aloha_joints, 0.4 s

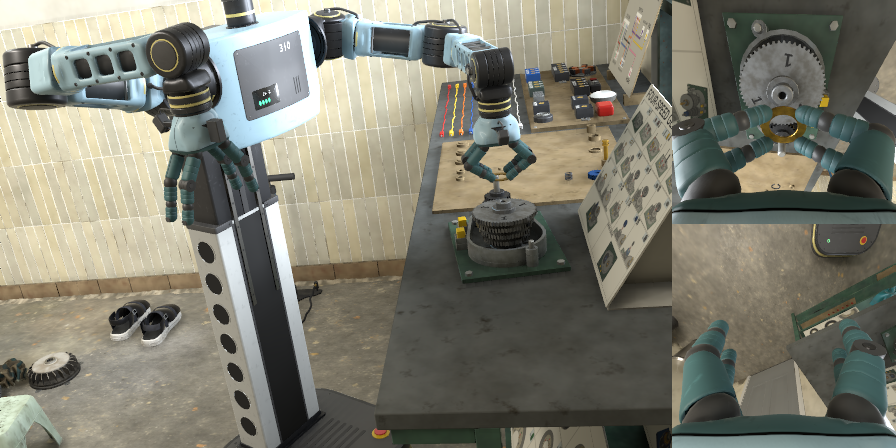R joints 7 108 2 106 -70 94 106, 389 -440 314, 0 0 -100, 0 100 0, 112, tips 19 -66 131, 19 66 131, -19 66 131, -19 -66 131. L joints 79 23 -81 71 -101 92 -95, 556 110 152, -1 0 -100, -79 -61 1, 19, tips 19 17 108, 19 -18 109, -19 -19 109, -19 18 109. Torso joints 779. Base. Camera 1253 -1115 677, -63 68 -37, 77 62 -16
[1.380, 0.395, -1.407, 1.236, -1.759, 1.606, -1.664, 0.17, 0.019, 0.017, 0.108, 0.019, -0.018, 0.109, -0.019, -0.019, 0.109, -0.019, 0.018, 0.109, 0.129, 1.888, 0.032, 1.856, -1.223, 1.635, 1.852, 1.00, 0.019, -0.066, 0.131, 0.019, 0.066, 0.131, -0.019, 0.066, 0.131, -0.019, -0.066, 0.131, 0.779, 0.000, 0.000, 0.000]

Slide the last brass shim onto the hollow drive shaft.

[1.332, 0.330, -1.438, 1.137, -1.800, 1.518, -1.698, 0.04, 0.019, 0.014, 0.106, 0.019, -0.012, 0.105, -0.019, -0.012, 0.105, -0.019, 0.012, 0.105, 0.131, 1.887, 0.030, 1.856, -1.222, 1.636, 1.852, 1.00, 0.019, -0.066, 0.131, 0.019, 0.066, 0.131, -0.019, 0.066, 0.131, -0.019, -0.066, 0.131, 0.779, 0.000, 0.000, 0.000]
